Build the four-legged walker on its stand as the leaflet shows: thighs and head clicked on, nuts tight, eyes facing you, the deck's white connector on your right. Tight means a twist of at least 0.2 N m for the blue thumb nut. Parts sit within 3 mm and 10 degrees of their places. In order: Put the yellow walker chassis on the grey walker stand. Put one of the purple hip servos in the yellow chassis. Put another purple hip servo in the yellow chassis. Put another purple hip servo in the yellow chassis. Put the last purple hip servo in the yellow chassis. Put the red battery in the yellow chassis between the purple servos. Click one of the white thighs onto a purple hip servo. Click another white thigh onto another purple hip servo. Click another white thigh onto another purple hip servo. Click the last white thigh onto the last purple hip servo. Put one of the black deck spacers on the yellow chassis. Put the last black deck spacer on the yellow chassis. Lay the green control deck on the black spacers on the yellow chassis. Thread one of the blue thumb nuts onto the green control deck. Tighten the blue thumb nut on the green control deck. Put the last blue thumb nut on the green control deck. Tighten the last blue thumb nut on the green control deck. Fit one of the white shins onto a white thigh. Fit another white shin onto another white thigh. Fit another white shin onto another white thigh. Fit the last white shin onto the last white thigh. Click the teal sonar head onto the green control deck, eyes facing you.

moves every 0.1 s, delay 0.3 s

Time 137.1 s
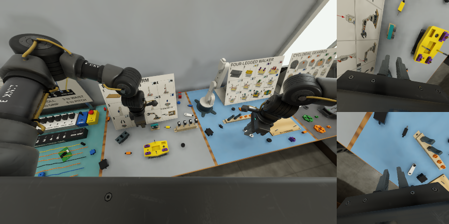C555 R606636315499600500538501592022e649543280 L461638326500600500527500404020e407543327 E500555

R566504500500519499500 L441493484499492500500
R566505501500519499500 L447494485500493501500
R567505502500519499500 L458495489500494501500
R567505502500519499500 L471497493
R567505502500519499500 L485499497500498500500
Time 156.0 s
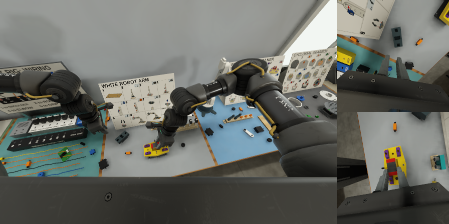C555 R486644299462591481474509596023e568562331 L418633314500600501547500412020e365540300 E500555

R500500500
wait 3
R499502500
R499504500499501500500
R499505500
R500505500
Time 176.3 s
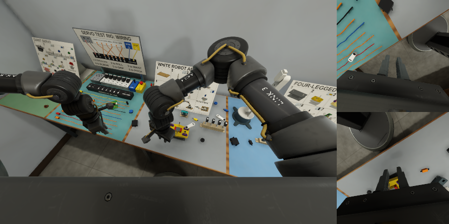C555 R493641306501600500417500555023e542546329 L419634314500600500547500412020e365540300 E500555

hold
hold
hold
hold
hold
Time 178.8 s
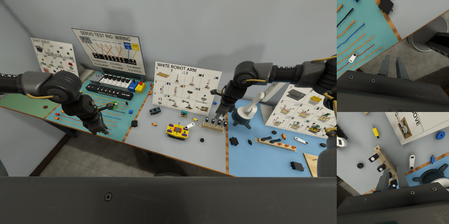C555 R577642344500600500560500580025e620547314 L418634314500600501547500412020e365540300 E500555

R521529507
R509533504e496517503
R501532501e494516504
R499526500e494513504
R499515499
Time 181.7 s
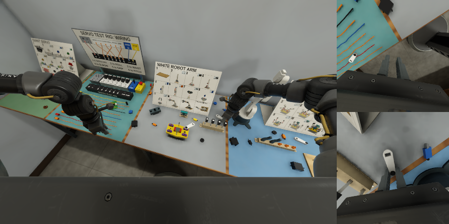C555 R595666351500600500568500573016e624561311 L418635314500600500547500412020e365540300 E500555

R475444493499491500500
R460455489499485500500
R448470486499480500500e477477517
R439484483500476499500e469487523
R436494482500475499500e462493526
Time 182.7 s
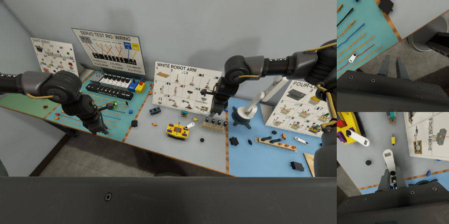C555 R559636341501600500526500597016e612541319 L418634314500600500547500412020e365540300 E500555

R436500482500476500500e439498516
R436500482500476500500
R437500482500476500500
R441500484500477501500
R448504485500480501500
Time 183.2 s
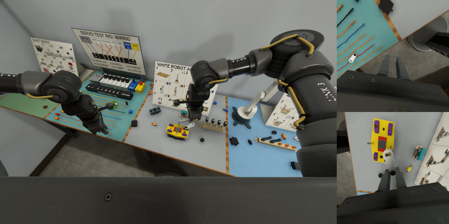C555 R527636332501600501484500599016e585541330 L418634314500600500547500412020e365540300 E500555

R463514490500486500500
R478525493500491500500
R491529497
R498525500
R500515501
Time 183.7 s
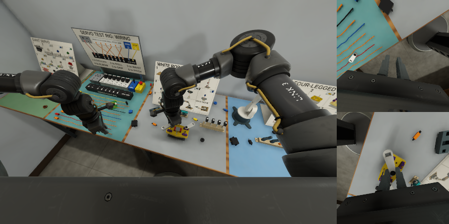C555 R503639325501600500453500588016e558543332 L419634314500600501547500412020e365540300 E500555

hold
hold
hold
hold
R501500500
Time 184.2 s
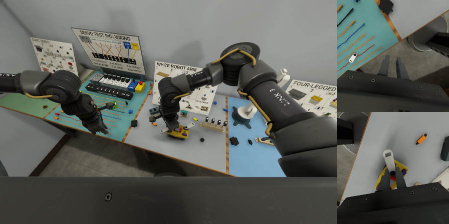C555 R501647324500600500451500587016e554551332 L418634314500600501547500412020e365540300 E500555

hold
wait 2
R501502498500501500500
R501504497
R501505498500501500500
R501505499
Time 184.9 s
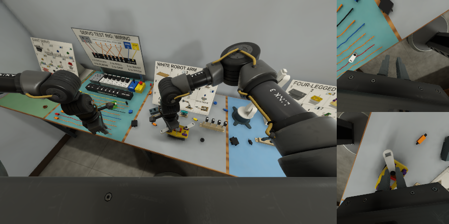C555 R501647324500600501451500587016e554551332 L419634314500600501547500412020e365540300 E500555

R500506500
R500507500
R500506500
hold
hold
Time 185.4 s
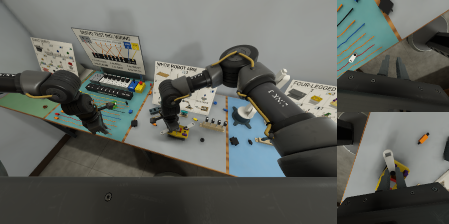C555 R502650324500600500452500588016e555552332 L419634314500600501547500412020e365540300 E500555

R501507500
R501510500
R501511500
hold
hold
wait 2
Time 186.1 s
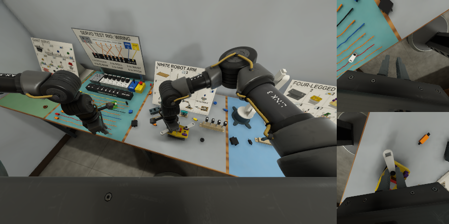C554 R501651324500600501452499588016e554554332 L418634314500600501547501412020e365540301 E500555

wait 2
R501507500
R501503500
R501499500
R501496500
hold
R501496500
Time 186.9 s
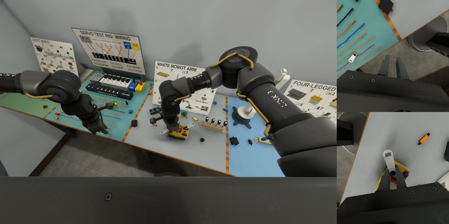C555 R501651324500600500452499588016e555553332 L419634314500600501547500412020e365540300 E500555

hold
hold
hold
R501502500
R501504500
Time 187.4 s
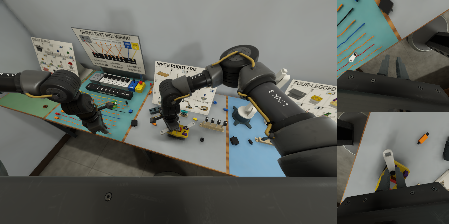C555 R502650324500600500453500588016e555553332 L419633314500600501547500412020e365540300 E500555

R501504499
R501502500500500500510
R501501500500500500507
hold
hold
R500498499
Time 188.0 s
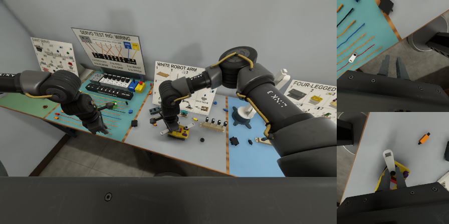C555 R502651324500600500452500588016e555553332 L419634314500600501547500412020e365540300 E500555

R499490499
R500480500
R500474500
R500475499
R500484499
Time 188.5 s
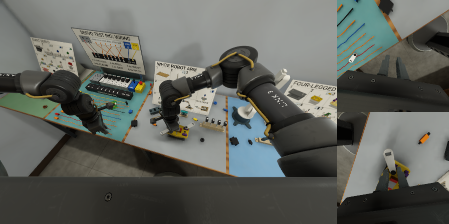C555 R502650323500600500453500588023e555553331 L419634314500600500547500412020e365540300 E500555

hold
R500500500
hold
R500500500
R505499499500501500500 L496501502500501500507
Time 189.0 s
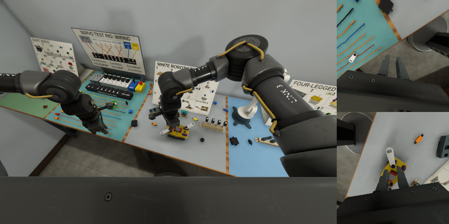C555 R502640324500600501453499588023e556546332 L419634314500600501547500412020e365540300 E500555

R513499498500502500500 L490502507500504500500
R526498497500504500500 L480505515500507500500
R540497495500507500500e537494501 L470507523500512500500
R552496495500509500500e549492499 L460509529500515500500
R559495493500510500500 L454510533500517500500
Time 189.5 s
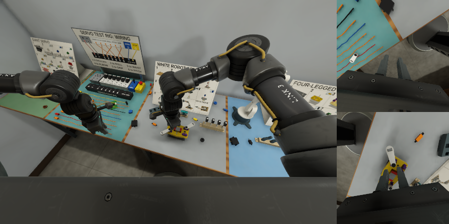C555 R504640323500600500454500589023e558546332 L417634315500600500545500411027e364540299 E500555

R562495492499511500500 L451512534500518501500
R564494492499511500500 L449513536501519501500
R565495493499511500500 L454518534501517501500e500505501
R564495493500511500500 L462524528501514500500e504507506
R564495492500511499500 L473530520501510500500
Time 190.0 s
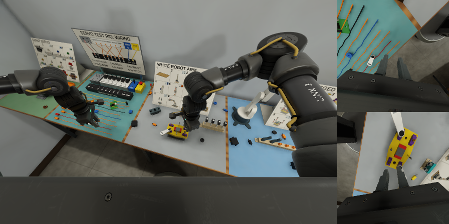C555 R528639321500600501467499594023e582543331 L398639329501600499522499402027e358543292 E500555

R564495492500511499500 L482534513501507501500
R561495492499510500500e560494461 L490532507500504501500
R558495493499510500500 L495528503
R548496494500508500500 L499519501
R535497495500506499500 L500510500501500500500
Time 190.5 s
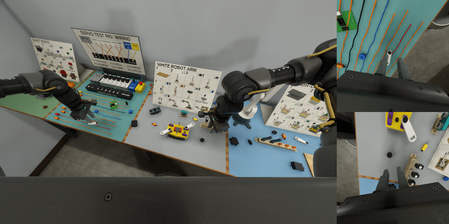C555 R559636317500600500485500599023e614542318 L380651341500600500500500400027e360548294 E500555

R521498497
R509499499500502499500
hold
R500500501
hold
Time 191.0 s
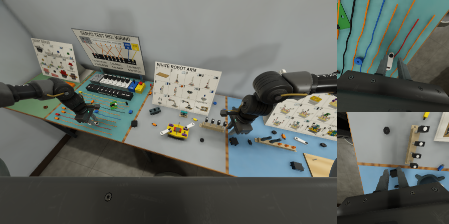C555 R580635314500600500498500600023e634541302 L379660342500600500498500400027e361553297 E500555

hold
hold
L501507502
L501515503500501500500
R500500500 L501520503
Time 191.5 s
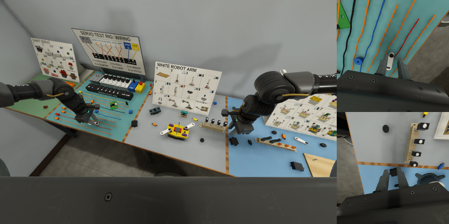C555 R581635315500600500498500600023e634541302 L379660342500600500498500400027e361553297 E500555

L500518502
L500511501
L500504500
hold
L500500500500500500474
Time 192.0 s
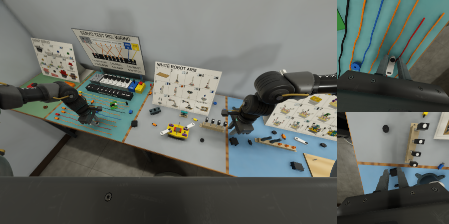C555 R581635314500600500498500600023e634541302 L379666343500600500497500400027e364557299 E500555

hold
hold
hold
hold
hold
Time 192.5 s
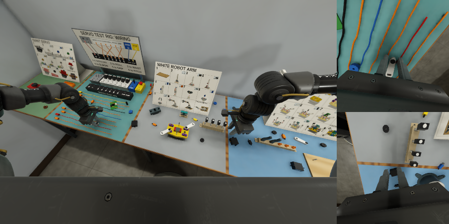C555 R581635315500600500498500600023e634541302 L379668343500600500497500400021e364558299 E500555

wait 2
L500490500
L500479500
L501462500
L504451499500501500500
L515444498500503500500e494466493
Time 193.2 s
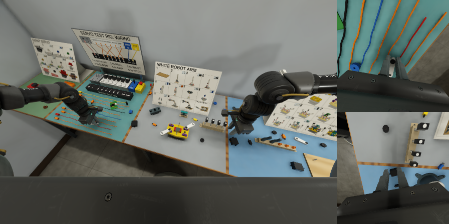C555 R581635314500600500498500600023e634541302 L379665343500600500497500400016e364557299 E500555

L527445497500506500500
L543455496499510500500
L556469495499514500500
L564484495499516500500
L567494495499516500500e529493530
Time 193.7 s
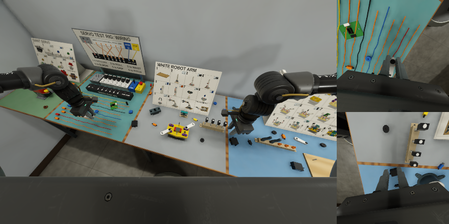C555 R581635315500600500498500600023e634541302 L386642343500600501492501400016e360544295 E500555

L568499494499516500500e536495534
L568500494500516500500e540496534
L568500494500516499500e543497533
L567500494500516499500e548500532
L567500494500516500500
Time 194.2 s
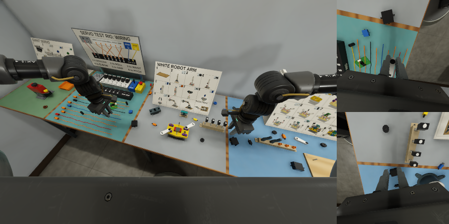C555 R581634314500600500498500600023e634541302 L417635340499600500466500406016e372539307 E500555

L567500494500516500500
L567500494500516500500
L567500495500516499500e560500521
L567500494500516499500
L566499495500516499500
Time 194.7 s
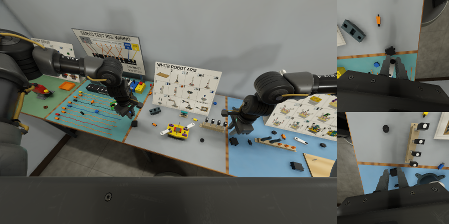C555 R581635314500600500498500600023e634541302 L451636338499600500442500418016e396539323 E500555

L566500494500515500500
L566500494500515500500
L562501494500515500500
L555503496501513499500e553501497
L540513497501510499500
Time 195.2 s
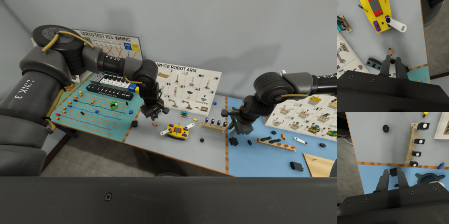C555 R581636314500600500498500600023e634541302 L483637335500600500422500437016e426540331 E500555

L523524498501506500500
L509529499
L502526500
L500515501500500499500
L500506500
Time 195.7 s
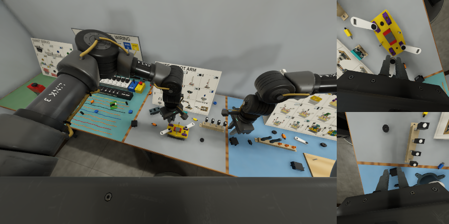C555 R581634315500600500498500600023e634540302 L504642333499600500413500451016e449543331 E500555

hold
hold
hold
hold
hold
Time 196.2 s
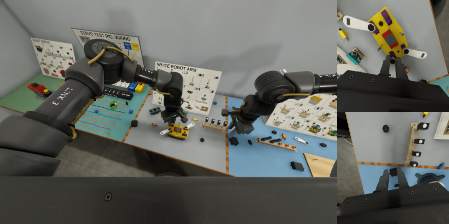C555 R581634315500600500498500600023e634541302 L504647333500600500413500451016e451548330 E500555

L499502499
L499505499500499500500
L499506499
L500506500
L500506500
L500507500
L500505500
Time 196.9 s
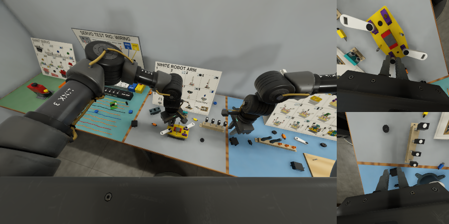C555 R581634314500600500498500600023e634541302 L504649333500600500413500451016e451550330 E500555

hold
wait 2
L500507500
L500511500
hold
L499511500
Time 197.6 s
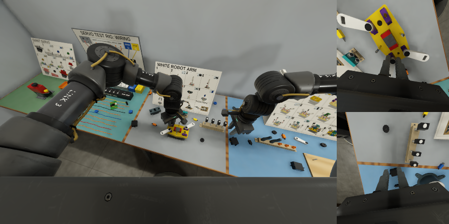C555 R581634315500600500498500600023e634541302 L504651333500600501413500451016e451551331 E500555

hold
hold
hold
hold
hold
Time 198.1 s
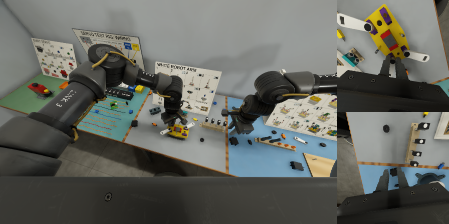C554 R581635315500600500498500600023e634541303 L504651334500600501413501451016e452552331 E500555

L500507500
L500503500
L500499500
L500496500
hold
L500496499
hold
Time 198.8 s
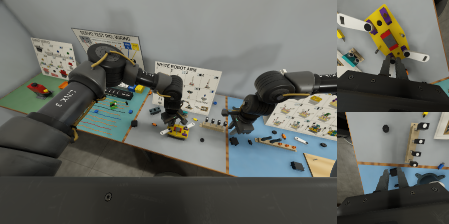C555 R581634314500600500498500600023e634540302 L504651333500600500413500451016e452551330 E500555

hold
hold
L500502500
L500504500
hold
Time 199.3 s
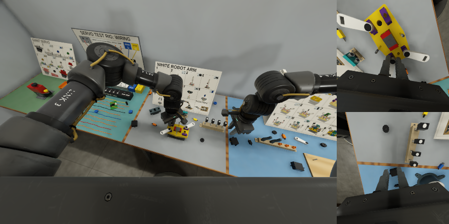C555 R581634314500600500498500600023e634540302 L504650333500600501413500451016e451551330 E500555

L500501500500500500510
L500501500500500500507
hold
hold
L499498499
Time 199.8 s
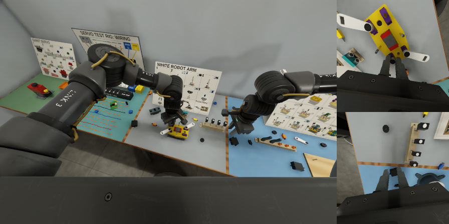C555 R581634315500600500498500600023e634540302 L504651333500600501413500451018e452551330 E500555

L499490499
L499481500
L500475500
L500476500
L500484499
